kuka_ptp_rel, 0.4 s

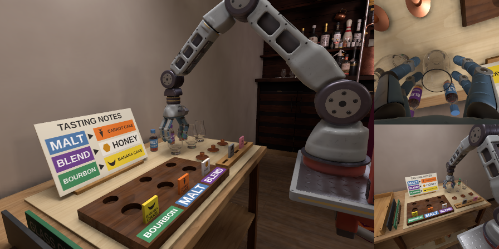R joints -1 36 99 0 45 -72, 872 16 86, 0 0 -100, 29 96 0, 65, tips 18 -40 146, 18 41 147, -18 40 147, -18 -40 147. Torso joints 377. Base. Camera 361 754 336, 51 -84 -21, -86 -51 -3

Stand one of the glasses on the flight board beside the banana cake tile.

PTP_REL {A1 -0.02, A2 1.89, A3 0.59, A4 0.01, A5 -2.48, A6 0.00}
GRIP(67.5)
SET_thumb({thumb_x 0.0, thumb_y -2.8, thumb_z 0.0})
SET_index({index_x 0.0, index_y 2.5, index_z 0.0})
SET_middle({middle_x 0.0, middle_y 3.5, middle_z 0.0})
SET_ring({ring_x 0.0, ring_y -4.2, ring_z 0.0})
